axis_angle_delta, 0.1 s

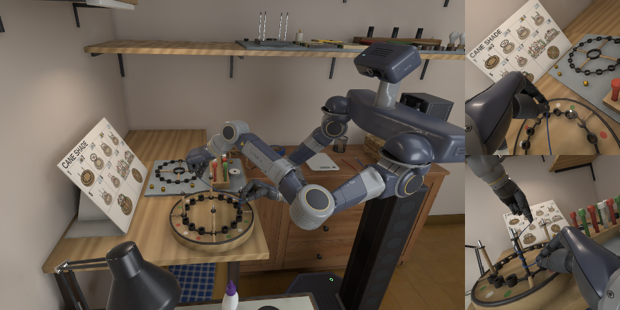R 501 33 61, 82 48 -31, 57 -67 47, 0, tips 11 42 125, 18 49 125, 6 45 64, -11 43 56, -22 41 51. L 654 0 156, 5 -16 -99, -94 33 -11, 0, tips 14 -41 125, 17 -51 126, 6 -45 63, -10 -43 56, -22 -42 50. Base. Camera 634 833 639, -10 -89 -44, -99 10 3

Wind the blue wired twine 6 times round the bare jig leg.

right position: 0.0 0.0 0.0; rotation: -0.94 -0.12 -0.31 0.1; thumb: 0.5 1.4 -0.4; index: 0.0 -1.0 -0.4; middle: 0.0 -0.1 0.0; ring: 0.0 0.0 0.0; little: 0.0 0.0 0.0
left position: -3.4 -3.8 1.4; rotation: 0.89 -0.46 0.00 0.7; thumb: 0.2 -2.1 -0.8; index: 0.4 2.0 -0.9; middle: 0.0 0.0 0.0; ring: 0.0 0.0 0.0; little: 0.0 0.0 0.0
base: 0.0 0.0 0.0
